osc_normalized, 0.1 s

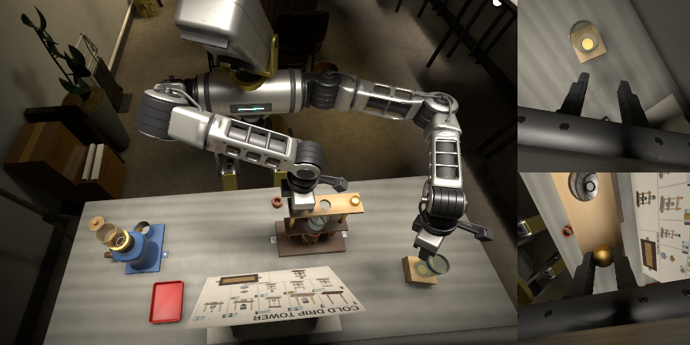R 367 108 1076, 0 1 -100, 100 0 0, 25. L 486 453 1004, 24 24 -94, 70 -71 0, 40. Base. Camera 642 6 1705, -52 1 -86, 5 100 -2

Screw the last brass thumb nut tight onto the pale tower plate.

[0.004, -0.002, 0.000, -0.004, -0.013, -0.010, 0.33, 0.000, 0.000, 0.000, 0.000, 0.000, 0.000, 0.28, 0.000, 0.000, 0.000]
